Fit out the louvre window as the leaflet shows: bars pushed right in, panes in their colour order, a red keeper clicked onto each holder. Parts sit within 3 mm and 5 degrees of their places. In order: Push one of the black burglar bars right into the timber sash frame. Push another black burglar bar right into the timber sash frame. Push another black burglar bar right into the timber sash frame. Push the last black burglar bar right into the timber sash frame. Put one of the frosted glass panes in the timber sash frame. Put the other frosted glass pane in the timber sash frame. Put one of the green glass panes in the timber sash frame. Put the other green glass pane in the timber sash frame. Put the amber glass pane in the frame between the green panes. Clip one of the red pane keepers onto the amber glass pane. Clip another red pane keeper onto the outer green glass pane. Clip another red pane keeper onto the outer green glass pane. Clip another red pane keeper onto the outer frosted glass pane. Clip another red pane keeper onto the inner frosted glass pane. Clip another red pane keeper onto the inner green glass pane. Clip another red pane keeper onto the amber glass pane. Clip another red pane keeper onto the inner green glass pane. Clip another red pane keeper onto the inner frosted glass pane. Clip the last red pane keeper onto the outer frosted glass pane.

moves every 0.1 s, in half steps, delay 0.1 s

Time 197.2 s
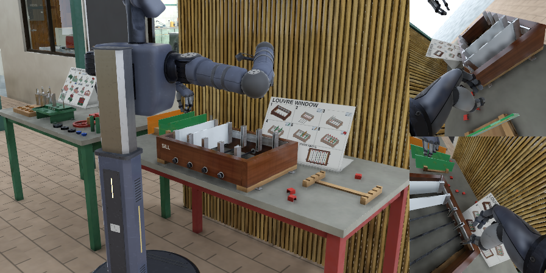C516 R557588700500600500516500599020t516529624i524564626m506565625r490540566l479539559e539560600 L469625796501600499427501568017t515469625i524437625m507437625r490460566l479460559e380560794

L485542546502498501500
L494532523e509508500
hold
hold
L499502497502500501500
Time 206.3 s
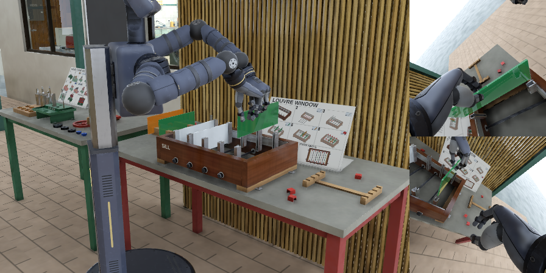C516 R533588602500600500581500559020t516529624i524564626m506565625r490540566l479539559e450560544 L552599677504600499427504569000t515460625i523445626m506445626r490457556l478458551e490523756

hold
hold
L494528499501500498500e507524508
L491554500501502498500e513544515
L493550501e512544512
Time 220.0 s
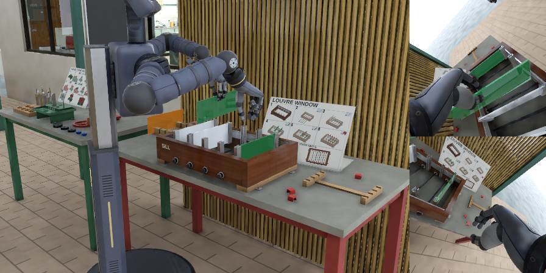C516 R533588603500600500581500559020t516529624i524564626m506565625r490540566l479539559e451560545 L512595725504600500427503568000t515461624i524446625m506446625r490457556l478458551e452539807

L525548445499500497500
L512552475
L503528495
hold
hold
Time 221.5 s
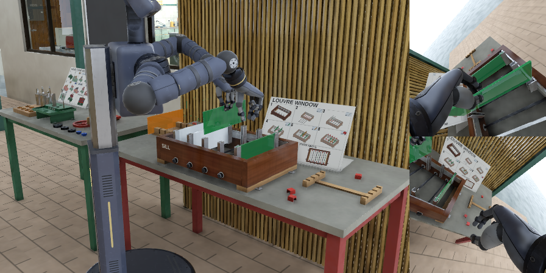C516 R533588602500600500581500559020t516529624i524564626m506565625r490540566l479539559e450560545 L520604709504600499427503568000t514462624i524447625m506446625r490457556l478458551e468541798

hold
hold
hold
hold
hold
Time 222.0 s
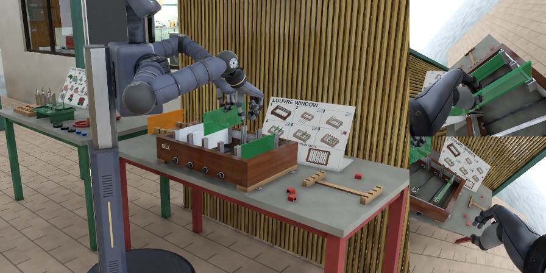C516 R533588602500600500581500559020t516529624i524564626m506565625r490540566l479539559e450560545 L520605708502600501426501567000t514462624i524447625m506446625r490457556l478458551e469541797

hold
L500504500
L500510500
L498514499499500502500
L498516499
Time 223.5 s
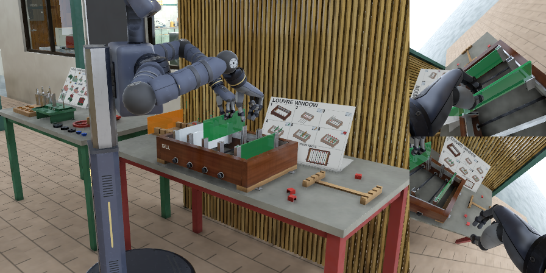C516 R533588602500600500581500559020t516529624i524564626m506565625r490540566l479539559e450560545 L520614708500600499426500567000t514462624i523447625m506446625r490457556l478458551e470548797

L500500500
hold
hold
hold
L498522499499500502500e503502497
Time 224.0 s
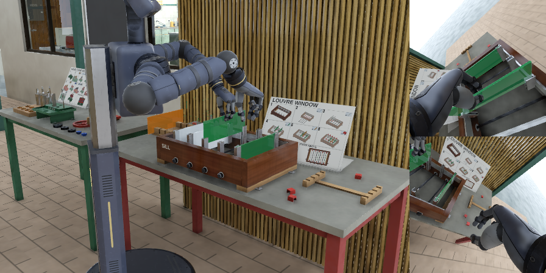C516 R533588602500600500581500559020t516529624i524564626m506565625r490540566l479539559e450560545 L520615708500600499426501567000t514462624i523447625m506446625r490457556l478458551e470548797

L498546499e506516496
L500560500501500503500
L500560500
L499552502
L497542501
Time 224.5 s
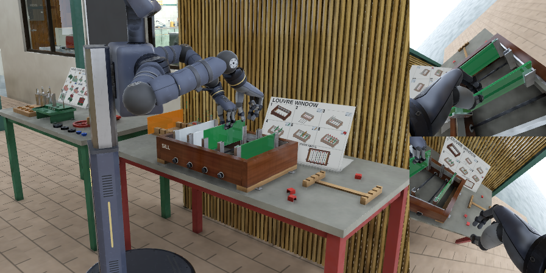C516 R533588602500600500581500559020t516529624i524564626m506565625r490540566l479539559e450560545 L520625708498600499426499567000t514462624i523447625m506446625r490457556l478458551e472554796

L498530499
L498520499
hold
L500502500
hold
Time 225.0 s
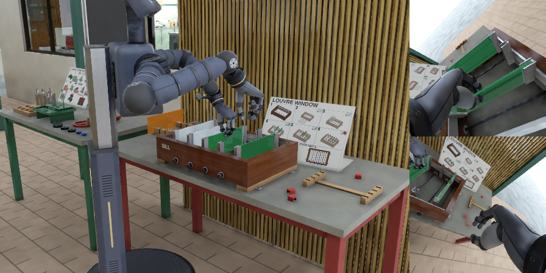C516 R533588602500600500581500559020t516529624i524564626m506565625r490540566l479539559e451560545 L520633708498600499426499567000t514462624i523447625m506446625r490457556l478458551e472560795

hold
L500504500t501493498i499503499m500504499
Lt501500500i500501500m500501500
Lt500502500i500498500m500498500
Lt500503500i500497500m500497500
Lt500503500i500496500m500496500
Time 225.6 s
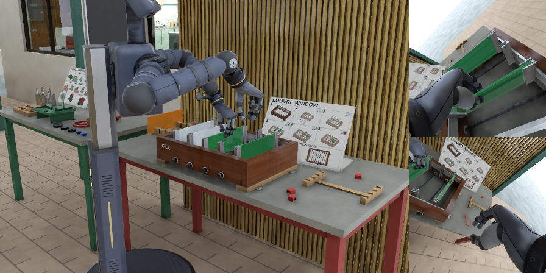C516 R533588602500600500581500559020t516529624i524564626m506565625r490540566l479539559e451560545 L520633708499600499426499567004t514464625i524446625m506445626r490457556l478458551e472560795

Lt500506500i500493500m500493500r500501502l500501501
Lt501504500r500504504l501503503
Lr500501505l500501504
Lr500501503l501501503
Lr500499504l500499504
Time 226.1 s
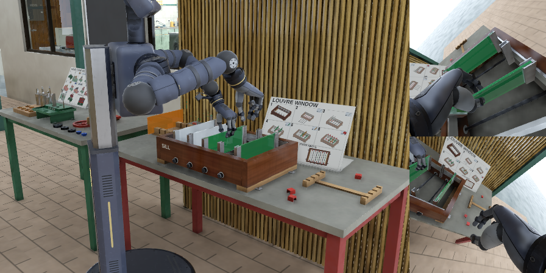C516 R533588602500600500581500559020t516529624i524564626m506565625r490540566l479539559e450560545 L520634708498600499426499567016t515469625i523438625m506438626r490459560l478460554e472560795

L497482501r500500504
L496448505l500500503e494454508
L487432523r500500502e474440523
L473444554e446450541
L458470577r500501501l501500501e419466555
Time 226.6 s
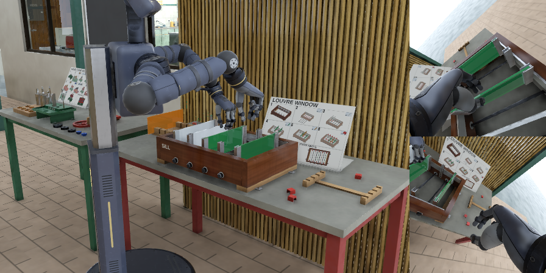C516 R533588602500600500581500559020t516529624i524564626m506565625r490540566l479539559e450560545 L518623712499600499426500567016t515469625i523438625m506437626r490459565l478460558e470553797

L451492592r500501501e403480557
L449506596l501501501e394490553
L450510594500500500500
L449510591
L448510593
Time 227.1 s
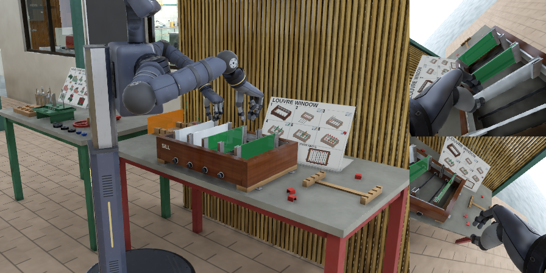C516 R533588603500600500581500559020t516529624i524564626m506565625r490540566l479539559e450560545 L505621736499600499426500567016t515469625i523438625m506437626r490460566l479461560e443549812

L450512594
L450512594
L450510594502502501500
L450510594
L450510594
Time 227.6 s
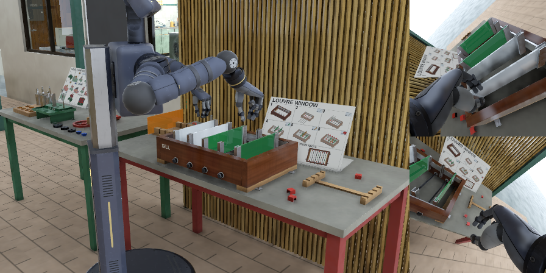C516 R533588603500600500581500559020t516529624i524564626m506565625r490540566l479539559e450560545 L492623759499600499426500567016t515469625i523438625m506437626r490460566l479461560e410553816

L449510596
L451512596
L450512594e433518474
L450510594e441522475
L452510595
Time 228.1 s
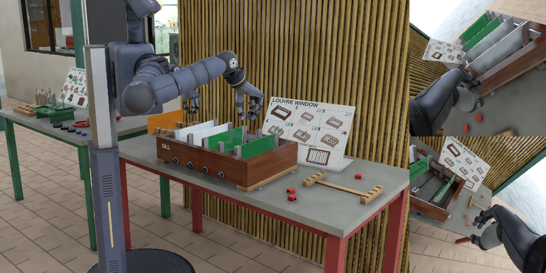C516 R533588603500600500581500559020t516529624i524564626m506565625r490540566l479539559e450560545 L477626787499600499426500567016t515469625i523438625m506437626r490460566l479461560e387558810

L450512594
L450512594
L449510596
L449510596
L450510594503502499500e492510494
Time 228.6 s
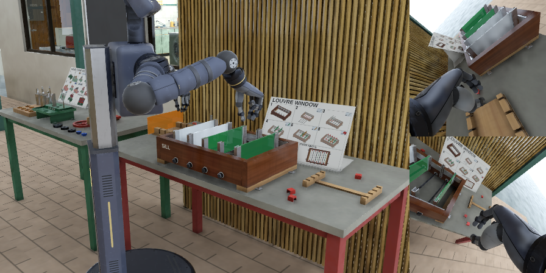C516 R533588602500600500581500559020t516529624i524564626m506565625r490540566l479539559e450560545 L463628813499600499426500567016t515469625i523438625m506437626r490460566l479461560e377561805

L452510595
L452512595
L450512594
L450510594
L450510594
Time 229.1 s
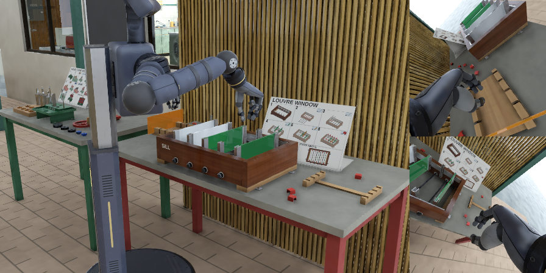C516 R533588603500600500581500559020t516529624i524564626m506565625r490540566l479539559e450560545 L449630839500600500427501568016t515469625i523438625m506437626r490460566l479461560e379561806

L458520582
L468538560
L481538537
L492522516
hold
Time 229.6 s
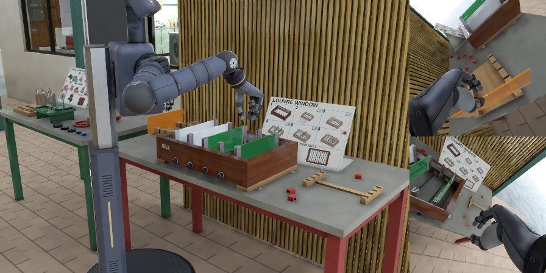C516 R533588603500600500581500559020t516529624i524564626m506565625r490540566l479539559e450560545 L440636855500600500427500568016t515469625i523438625m506437626r490460566l479461560e391558812

L500502500
hold
hold
hold
hold
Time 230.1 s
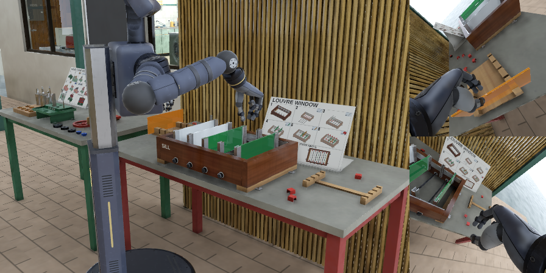C516 R533588603500600500581500559020t516529624i524564626m506565625r490540566l479539559e450560545 L440636855500600500427500568016t515469625i523438625m506437626r490460566l479461560e392557812

L501520503498500499500
L500540504
L500546504
L501540503e522506504
L499524502e507506499
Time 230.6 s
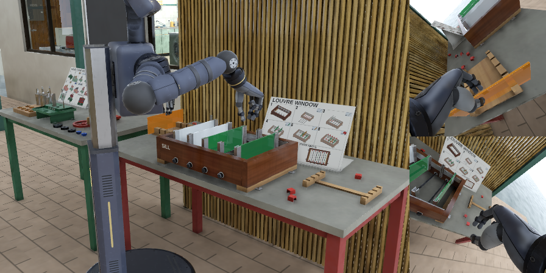C516 R533588603500600500581500559020t516529624i524564626m506565625r490540566l479539559e450560545 L440643856500600499427501568016t515469625i523438625m506437626r490460566l479461560e398557814

L499508502e499502497
Le499500497
Lt500495500i500503501m500505500
Lt500494500
Li500505500m501506500
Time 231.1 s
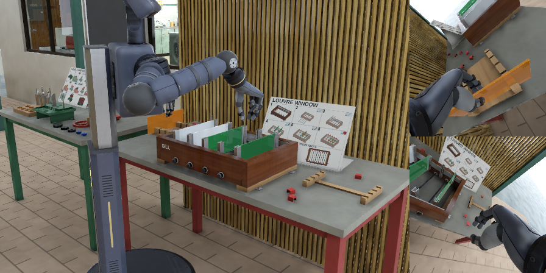C516 R533588603500600500581500559020t516529624i524564626m506565625r490540566l479539559e451561545 L440645856500600499427501568012t515467625i524439626m506440626r490460566l479461560e400558814

Lt500495500i500507500m501506500
Lt500495500i500507500m500506500
Lt500495500i500507500m500506500
Lt501495498i500502498m499502498
L500504500t501489496i499504498m499504497r500499498l500499498
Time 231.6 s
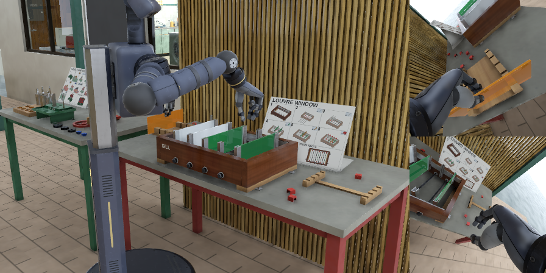C516 R533588602500600500581500559020t516529624i524564626m506565625r490540566l479539559e451561545 L440645856500600499427501568002t515463626i524447627m507447627r490460566l479461560e399558814

Lt502484494i498505497m499506496r500500497l500500497
Lt502485494i498507497r500500497
Lt502485494i498508497m500508496r500500497l501500497
Lr500500497
Lr500500497l501499498
Lr500500497l500500498
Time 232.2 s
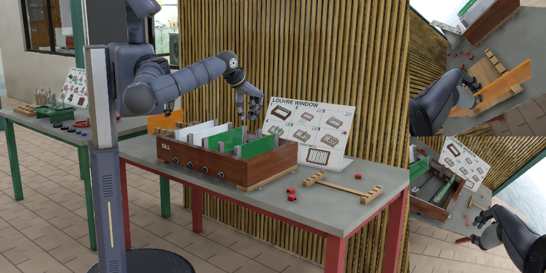C516 R533588603500600500581500559020t516529624i524564626m506565625r490540566l479539559e451561545 L440645856500600499427501568000t515461624i524446626m507446625r490460561l479461555e399558814

hold
L500496500r500499497l500500498
L500466500
L501430498
L503400495t501485495r499499499l500499499
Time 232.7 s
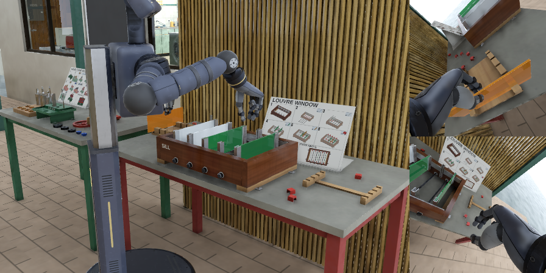C516 R533588603500600500581500559020t516529624i524564626m506565625r490540566l479539559e451561545 L441640856500600499427501568000t515461624i524446626m507446625r490459557l479460552e397558813

Re503500499 L505390489e445500481
L515392476
L525402461r500499499l500499499
L535416443
L542432427
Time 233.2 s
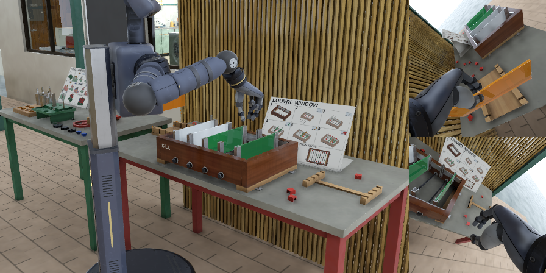C516 R533588603500600500581500559020t516529624i524564626m506565625r490540566l479539559e451561545 L444613849500600500427500568000t515461624i524446626m507446625r490458556l478459551e382558808

L548452414
L553468408499500497500
L555482404
L556490402
L556494402e504504502
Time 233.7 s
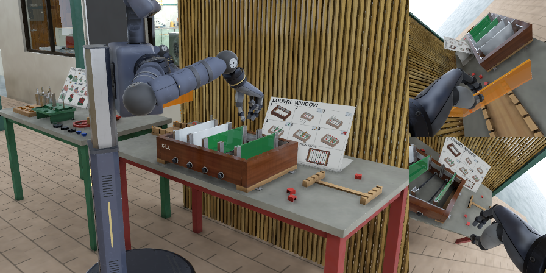C516 R533588603500600500581500559020t516529624i524564626m506565625r490540566l479539559e451561545 L458603825501600500427500568000t515461624i524446626m507446626r490458556l478459551e375559805

L556492402e513506506
L556492402
L556492402
L556494402
L555494404499502497500
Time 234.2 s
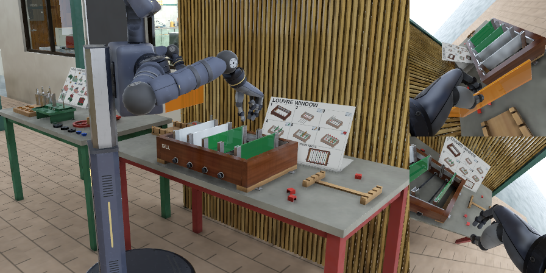C516 R533588603500600500581500559020t516529624i524564626m506565625r490540566l479539559e451561545 L473601799501600500427500568000t515461624i524446626m507446626r490458556l478459551e379558806

L555494404
L556492402
L556492402499500497500
L555494404
L555492404
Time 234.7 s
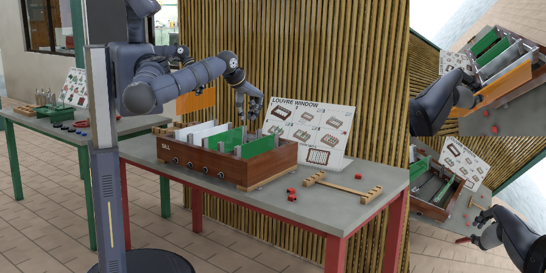C516 R533588603500600500581500559020t516529624i524564626m506565625r490540566l479539559e451561545 L489599773502600500427501569000t515461624i524446626m507446626r490458556l478459551e394554813

L558492403
L556492402
L555492404499500497500e608474499
L555492404e612468490
L555492404e617470479
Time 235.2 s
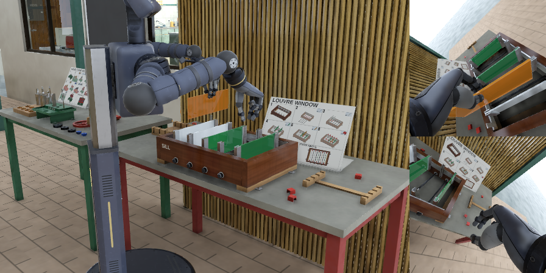C516 R533588603500600500581500559020t516529624i524564626m506565625r490540566l479539559e451561545 L504597747503600500428502569000t515461624i524446626m507446626r490458556l478459551e422549816

L556492402e616474472
L555494404e616474459
L555492404499500497500e608472451
L555492404
L555492404
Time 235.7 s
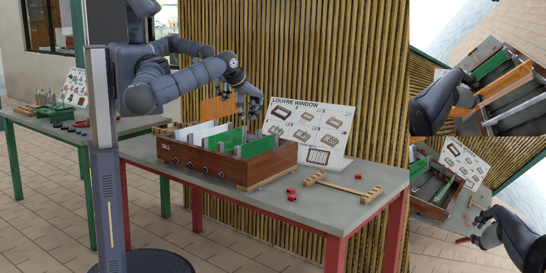C516 R533588603500600500581500559020t516529624i524564626m506565625r490540566l479539559e451561545 L519595721503600500428503569000t515461624i524446626m507446626r490458556l478459551e454542807

L555494404
L556500407499500497500e583486424
L552510412
L538536436
L521556464
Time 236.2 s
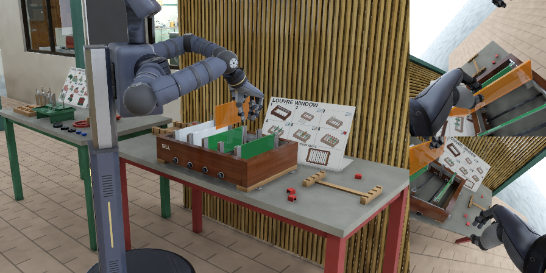C516 R533588602500600500581500559020t516529624i524564626m506565625r490540566l479539559e451561545 L534596696504600499428503569000t515461624i524446626m507446626r490458556l478459551e478540787

L510544487
hold
hold
hold
hold
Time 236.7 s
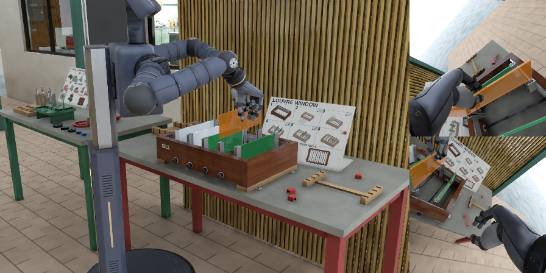C516 R533588603500600500581500559020t516529624i524564626m506565625r490540566l479539559e451561545 L536603693504600499428504569000t515461624i524446626m507446626r490458556l478459551e483545783

hold
hold
L501510503
L501520503
L501524503
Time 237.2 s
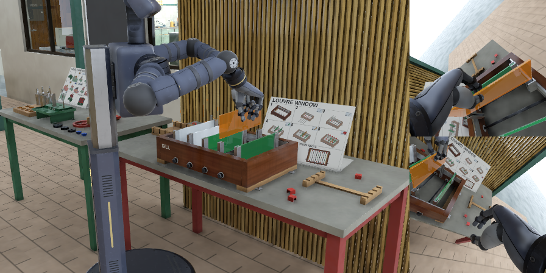C516 R533588602500600500581500559020t516529624i524564626m506565625r490540566l479539559e451561545 L536604693505600499428504569000t515461624i524446626m507446626r490458556l478459551e483545783

L500520500
L500518500
L498514499e501496498
L495510497
L494504495
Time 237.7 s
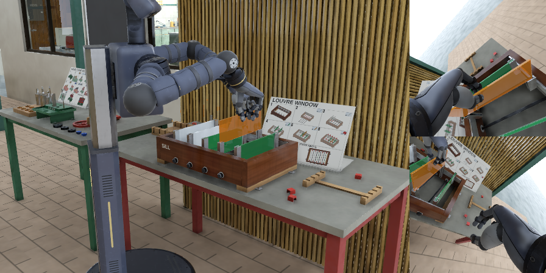C516 R533588602500600500581500559020t516529624i524564626m506565625r490540566l479539559e451561545 L536609693504600499428504569000t515461624i524446626m507446626r490458556l478459551e484548782

L496508498
L500514500
L503522503499498502500
L504524506497498503500
L502516505497500503500
